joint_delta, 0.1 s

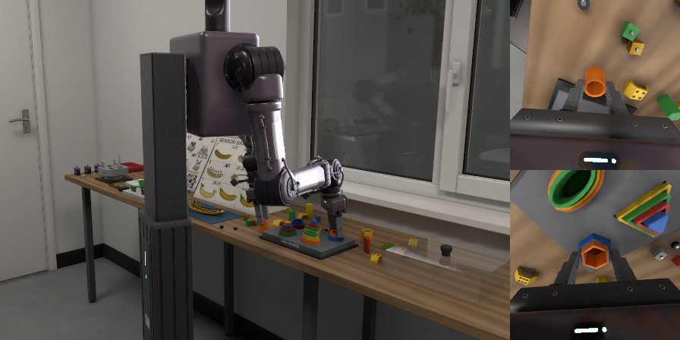R joints 4 6 -35 91 3 -85 46, 444 -49 51, 17 -4 -99, 24 97 0, 49. L joints 57 60 -109 118 -39 -35 79, 294 183 46, 11 -13 -98, 79 62 0, 33. Torso joints 826. Base. Camera -483 -1344 556, 43 88 -19, 90 -44 1

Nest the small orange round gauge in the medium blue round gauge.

R500500500506500494500505 L502503502505494500503467 B500500500
